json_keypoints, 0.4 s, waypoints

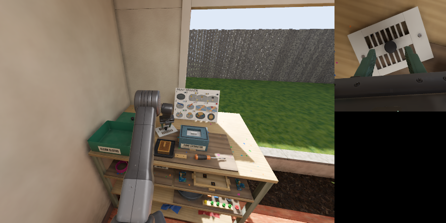R 691 -397 920, 35 -10 -93, -28 -96 0, 53. Camera -86 -40 1577, 77 -37 -52, -43 -90 0
{"arm": {"points": [649.5, -384.2, 1032.0, 701.3, -361.5, 920.0, 681.2, -431.7, 920.3]}}

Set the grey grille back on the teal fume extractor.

{"arm": {"points": [660.6, -388.7, 1001.3, 710.6, -371.0, 889.4, 694.0, -430.1, 889.4]}}
